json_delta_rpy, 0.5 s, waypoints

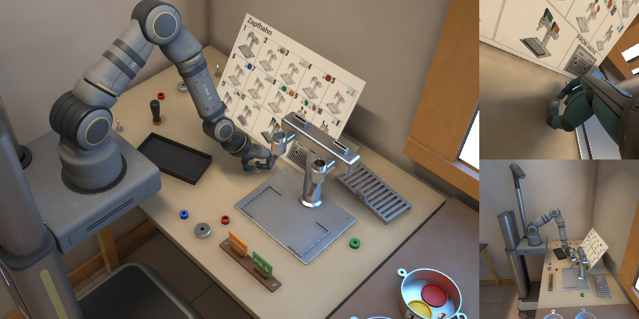R 449 -156 5, 0 0 -100, 80 -60 0, 11, tips 15 23 91, 15 56 92, 5 36 62. Base. Camera -339 -879 1198, 48 48 -73, 72 -70 1

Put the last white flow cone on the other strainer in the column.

{"arm": {"position": {"x": 0.1, "y": 0.0, "z": 0.2}, "grip": 0.02, "thumb": {"thumb_x": 0.0, "thumb_y": 5.0, "thumb_z": 0.0}, "index": {"index_x": 1.0, "index_y": -8.9, "index_z": 0.1}, "middle": {"middle_x": 0.0, "middle_y": 0.1, "middle_z": -0.8}}}
